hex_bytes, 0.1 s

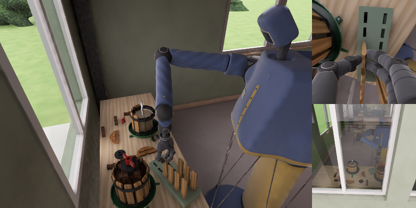R 26 882 744, 0 100 0, 81 0 58, 6, tips 0 -15 176, 15 13 178, -15 14 177. Base. Camera 1095, -2 54 84, 100 4 0

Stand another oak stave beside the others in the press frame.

80C8076FD7FF8017E3FFF800800800800800800800800800800800800
